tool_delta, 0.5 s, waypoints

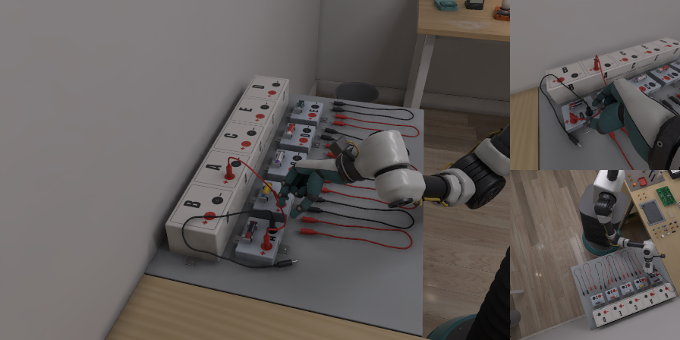R 58 654 695, -52 79 -33, -53 1 85, 13, tips 15 27 124, 15 66 125, 6 44 74, -10 41 66, -22 39 59. Base. Camera 1576, -1 63 78, 100 2 0

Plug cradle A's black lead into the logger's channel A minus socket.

R509448552482466530500t500500500i500500500m500500499r500500500l500500500 B500500500
